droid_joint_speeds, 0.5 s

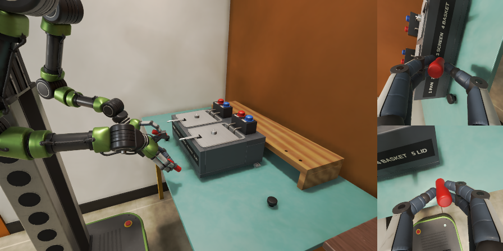R joints 5 -37 122 49 -54 61, 375 -185 864, 64 -10 -76, -17 -99 -1, 11, tips 0 -13 144, 12 16 146, -12 15 146. L joints -38 -35 118 -2 -49 26, 374 50 879, 90 -32 -31, -36 -11 -93, 12, tips 0 13 144, 12 -16 146, -12 -15 146. Torso joints 679. Base. Camera 230 -802 1321, 30 85 -43, 94 -35 -3

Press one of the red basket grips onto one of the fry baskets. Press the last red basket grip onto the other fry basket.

[-0.71, -0.17, -0.09, -0.28, 0.78, -0.67, 1.00, 0.000, 0.000, 0.000, 0.000, 0.000, 0.000, 0.000, 0.000, 0.000, 0.29, -0.14, -0.15, -0.62, 0.73, 0.09, 1.00, 0.000, 0.000, 0.000, 0.000, 0.000, 0.000, 0.000, 0.000, 0.000, 0.000, 0.000, 0.000, 0.000]
